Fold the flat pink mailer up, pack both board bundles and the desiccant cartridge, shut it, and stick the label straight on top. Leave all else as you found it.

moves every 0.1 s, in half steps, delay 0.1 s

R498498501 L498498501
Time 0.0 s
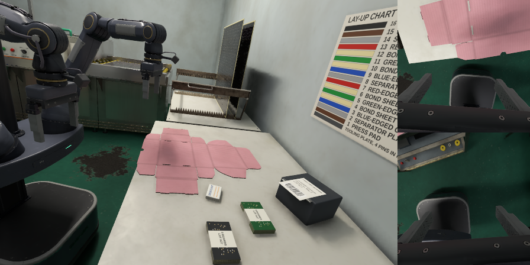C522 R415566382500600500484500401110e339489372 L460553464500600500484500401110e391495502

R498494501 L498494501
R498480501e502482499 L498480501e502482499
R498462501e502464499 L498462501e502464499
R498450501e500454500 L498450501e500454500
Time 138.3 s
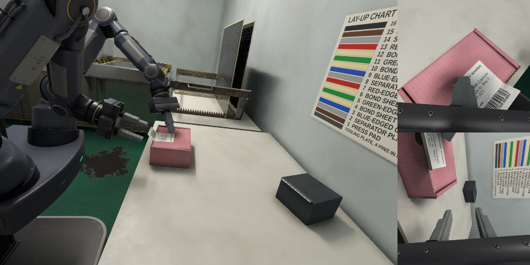C522 R469565399597526498526403500040e436485364 L486576433541578453428497431000e403489493

L475512499
L489514499
L497514499
L499510498
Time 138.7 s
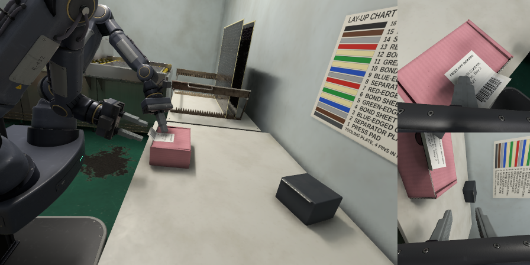C522 R469565399597526498526403500040e436485364 L481578434542578453428497431000e400488493

L497506499
hold
hold
R500520519502496506500
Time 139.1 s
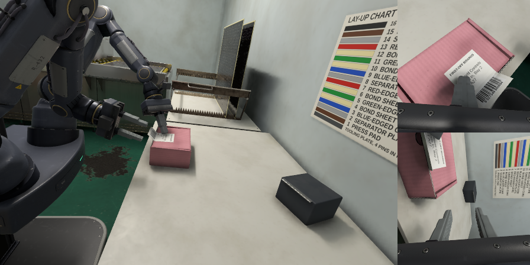C522 R469565399597526498526403500040e436485364 L481579434542578453428498431000e401489494

R502542539502494512500
R502550547500494513500
R501546552500494513500
R501536556501494510500e520530531
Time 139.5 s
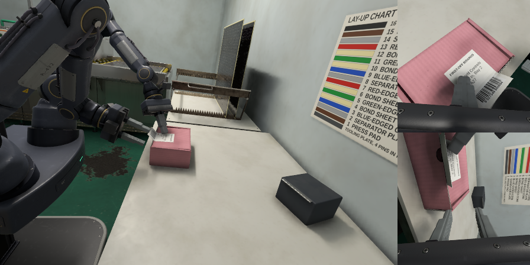C522 R470574407594533501533406501040e439489370 L481579434542578453428498431000e401489494

R500524561500496506500e515526533
R501514565e507522536
R501506563501498502500
R499502551
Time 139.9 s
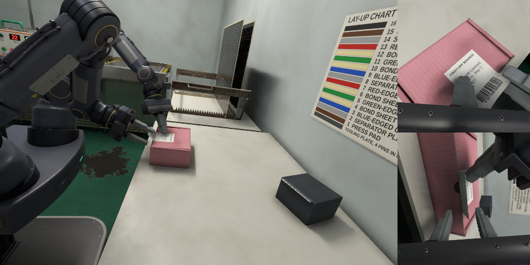C522 R470579421593537503537407501040e442495378 L481579434542578453428498431000e401489494

R499500536
R500498519
R499498504
hold
